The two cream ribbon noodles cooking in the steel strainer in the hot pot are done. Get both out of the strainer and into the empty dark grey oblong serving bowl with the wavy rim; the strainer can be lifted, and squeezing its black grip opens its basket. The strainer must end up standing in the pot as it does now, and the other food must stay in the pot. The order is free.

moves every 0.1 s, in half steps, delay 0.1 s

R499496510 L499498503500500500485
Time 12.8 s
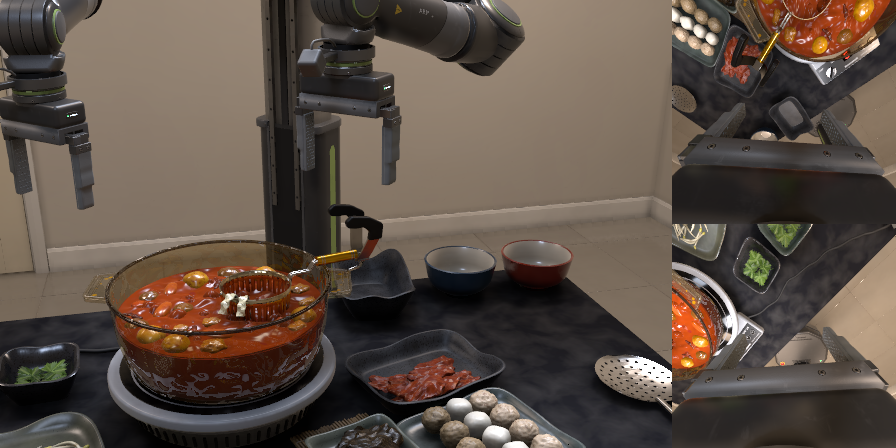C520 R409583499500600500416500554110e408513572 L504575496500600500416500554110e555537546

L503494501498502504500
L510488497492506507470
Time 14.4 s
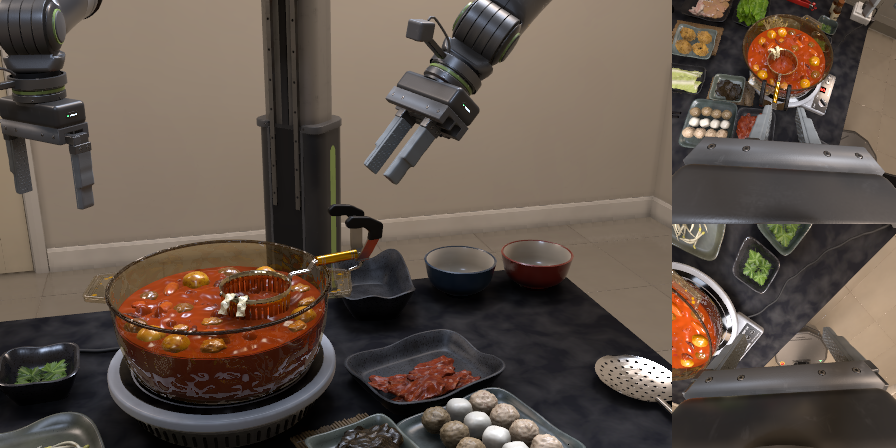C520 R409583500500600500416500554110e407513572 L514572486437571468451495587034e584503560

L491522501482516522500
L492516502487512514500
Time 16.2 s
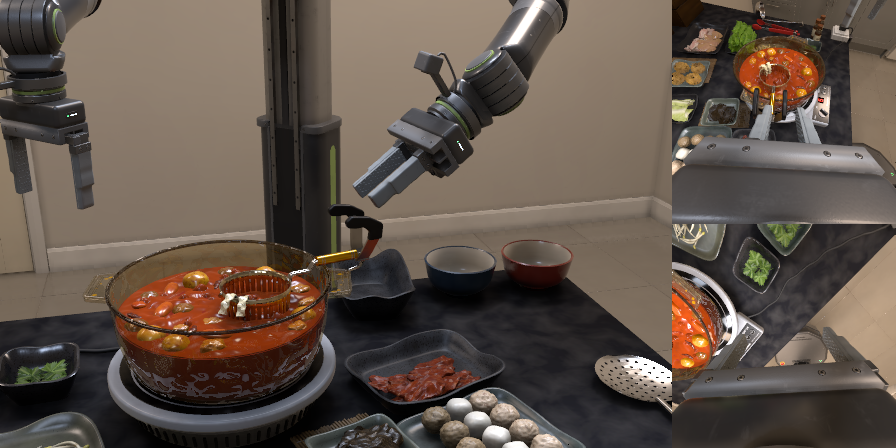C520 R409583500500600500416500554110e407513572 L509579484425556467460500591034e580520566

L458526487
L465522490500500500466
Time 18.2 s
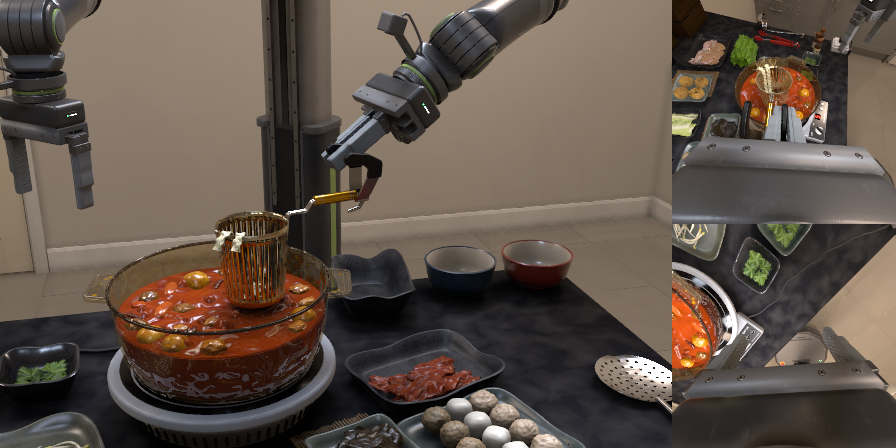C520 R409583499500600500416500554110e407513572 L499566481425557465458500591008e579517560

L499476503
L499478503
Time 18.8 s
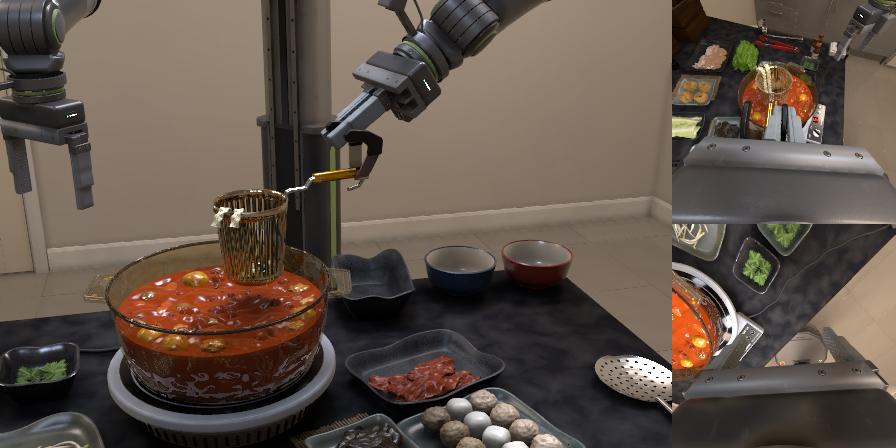C520 R409583499500600500416500554110e407513572 L499559481425557466458500591008e581508557

L498482504
hold
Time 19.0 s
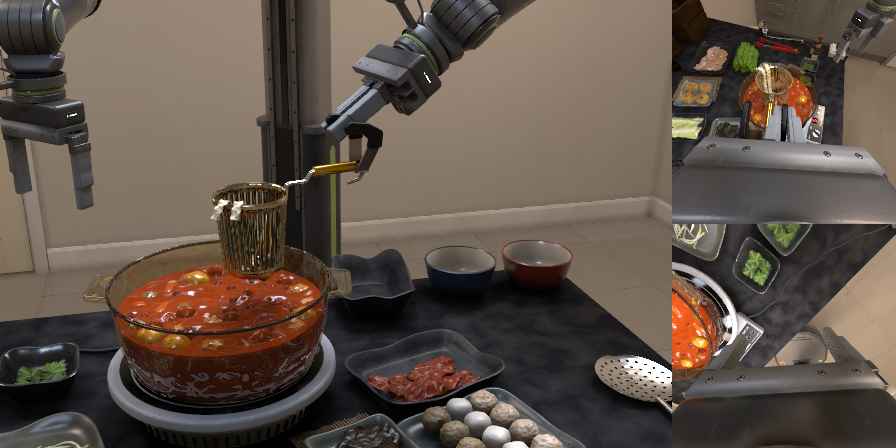C520 R409583499500600500416500554110e407513572 L499557480425557465458500591008e582506557

L499494503
hold
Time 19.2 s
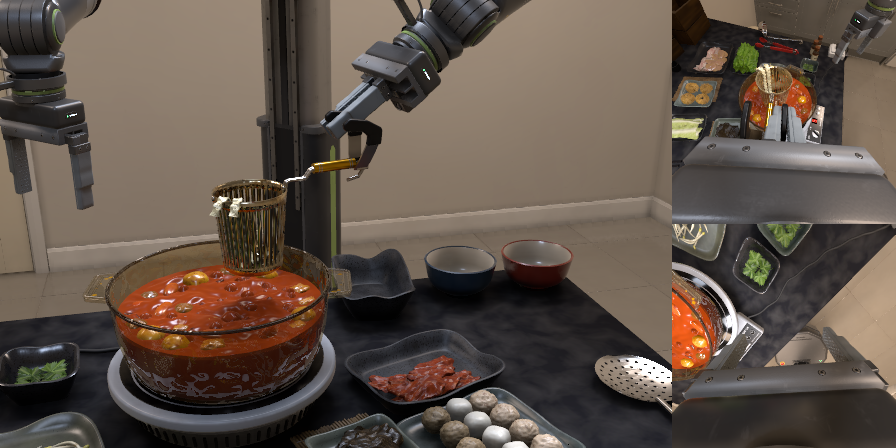C520 R409583499500600500416500554110e407513572 L499557481425557466458500591008e582505556

hold
hold
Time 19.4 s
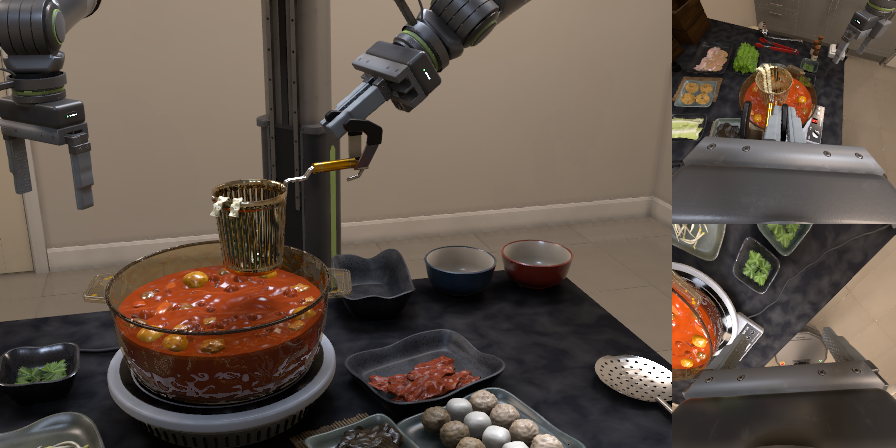C520 R409583499500600500416500554110e407513572 L499557480425557466458500591008e582505556

hold
hold
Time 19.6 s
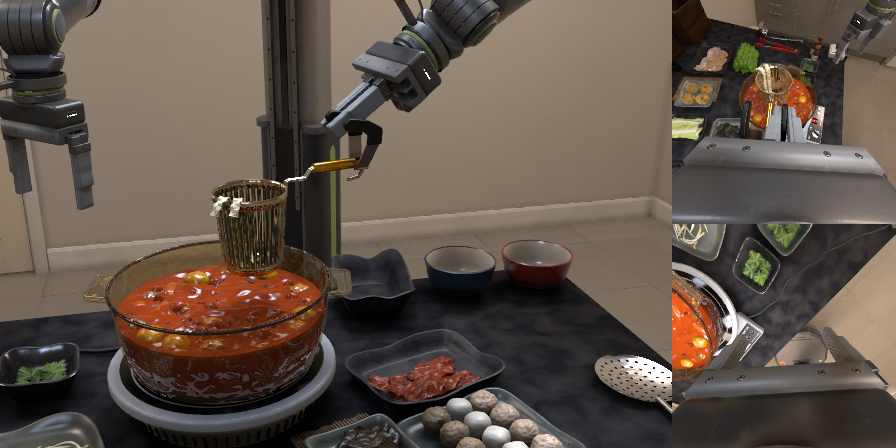C520 R409583499500600500416500554110e407513572 L499557480425557465458500591008e582505556

hold
hold
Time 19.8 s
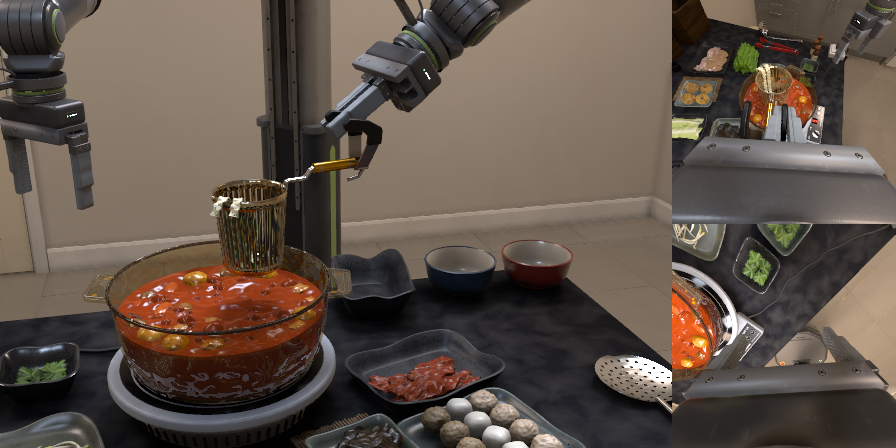C520 R409583499500600500416500554110e407513572 L499557480425557465458500591008e582505556

L503494505498504501500
L510492506499508498500
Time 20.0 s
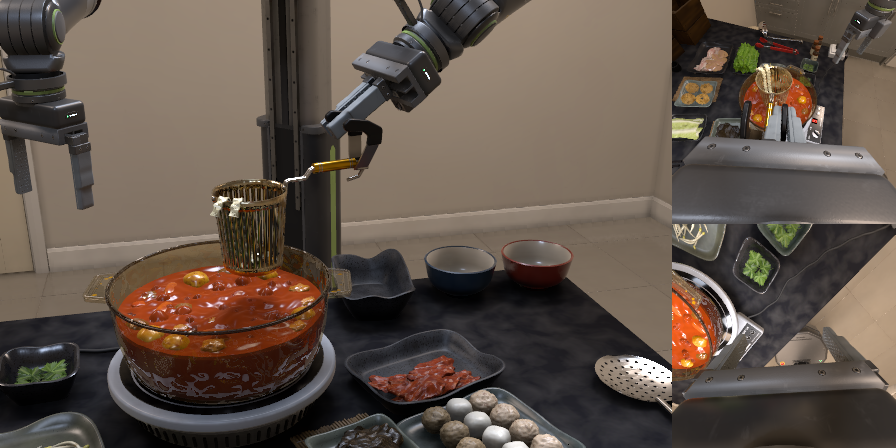C520 R409583499500600500416500554110e407513572 L499556480425557466458500591008e582505556

L517490506500516496500
L525486507499524491500
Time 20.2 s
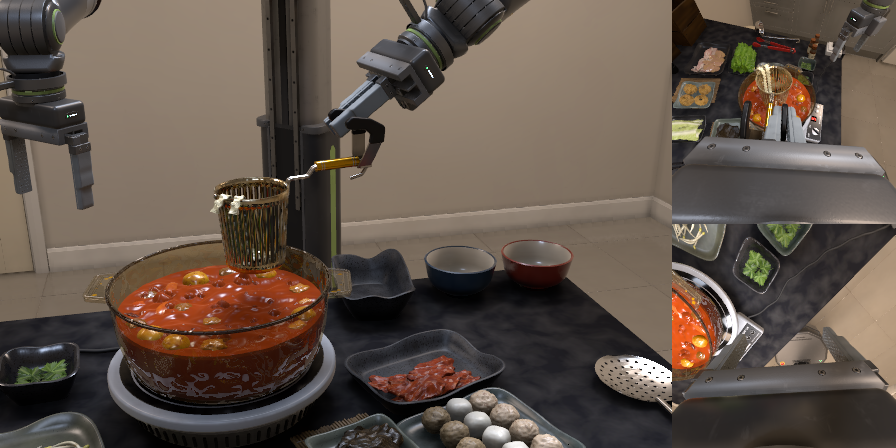C520 R409583499500600500416500554110e407513572 L500556481424558469462500593008e582503556

L527480507500528488500
L529478506499532487500
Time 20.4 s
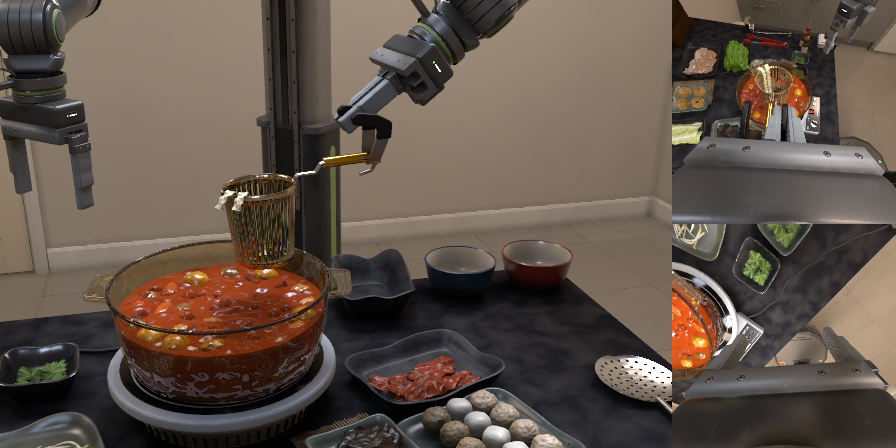C520 R409583499500600500416500554110e407513572 L503555481424561477472501596008e582500554

L527480507498534485500
L526482508498534485500
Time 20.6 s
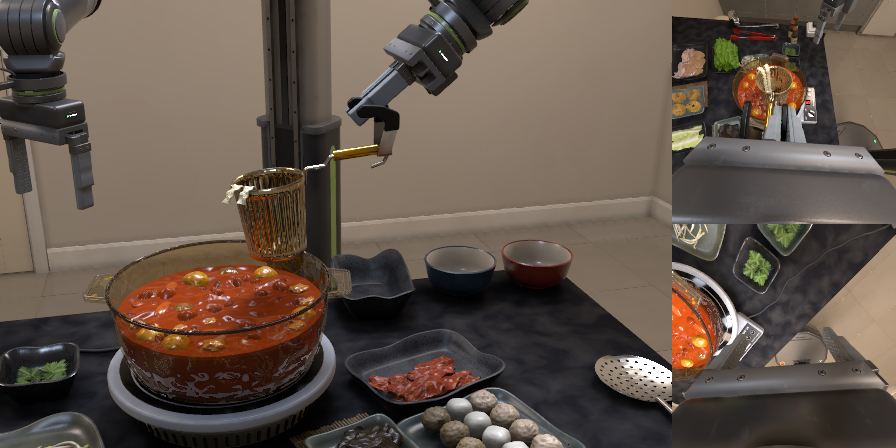C520 R409583499500600500416500554110e407513572 L506553482425565487485502599008e582496552

L521482509496532484500
L519482510496532484500
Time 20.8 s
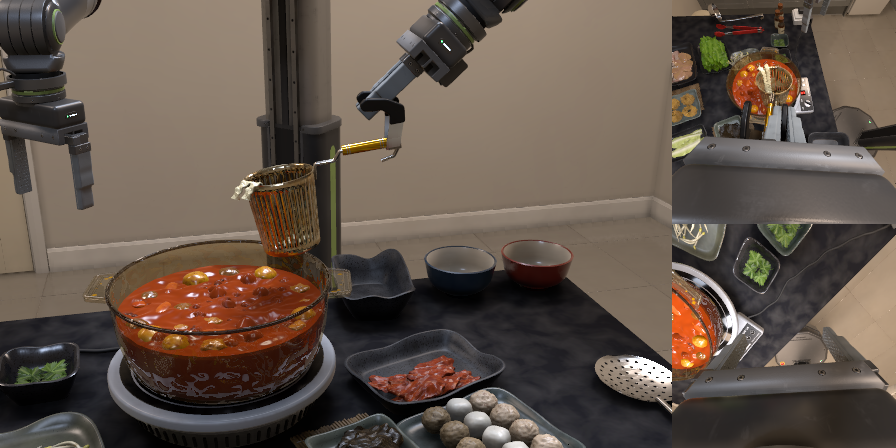C520 R409583499500600500416500554110e407513572 L509551482428570497498503600008e581496549

L517484513496532484500
L515486514493532483500
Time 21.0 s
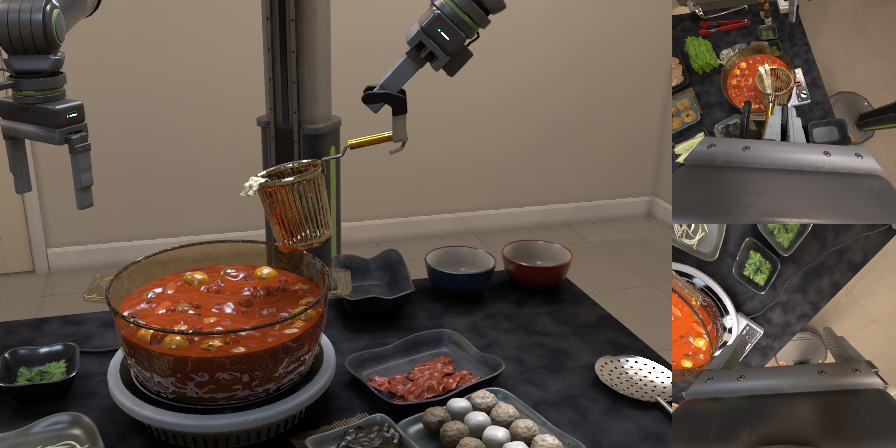C520 R409583499500600500416500554110e407513572 L511549483433574505511504599008e579495547

L513486515491532484500
L512486516491532484500
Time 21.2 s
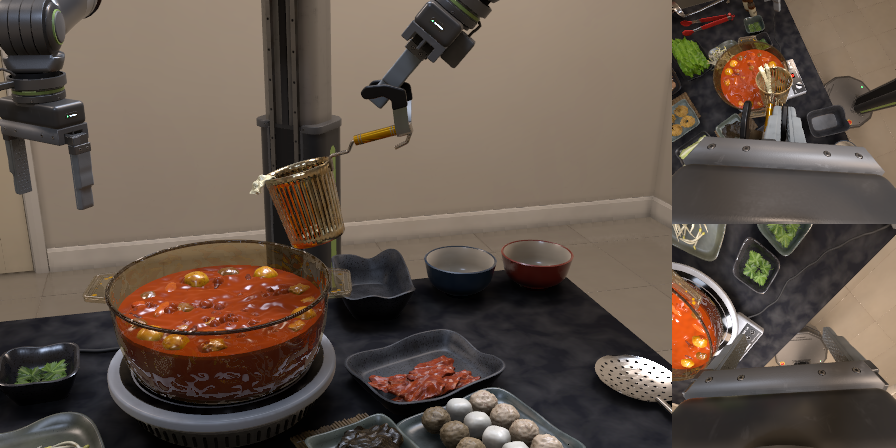C520 R409583499500600500416500554110e407513572 L513548484440579510524506597008e578495545

L508490518490530483500
L507492521488530484500
